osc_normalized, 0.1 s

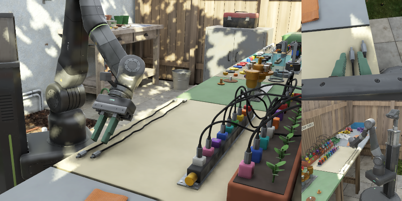R 75 -466 48, -56 -43 -71, -61 79 0, 24. Base. Camera -136 -1300 405, 38 88 -28, 92 -39 1

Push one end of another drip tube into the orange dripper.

[-0.005, 0.002, -0.004, 0.000, 0.000, 0.000, 0.57, 0.000, 0.000, 0.000]
